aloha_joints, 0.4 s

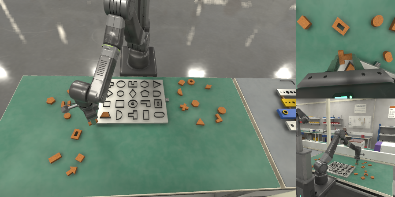R joints 20 45 76 0 59 42, 558 -248 68, 0 0 -100, -88 -48 0, 41. Torso joints 422. Base. Camera 1004 -47 853, -59 9 -80, 6 100 7
[0.344, 0.783, 1.332, -0.003, 1.023, 0.732, 0.37, 0.422, 0.000, 0.000, 0.000]

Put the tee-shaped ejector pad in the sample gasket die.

[0.244, 0.717, 1.459, -0.002, 0.962, 0.522, 0.28, 0.421, 0.000, 0.000, 0.000]
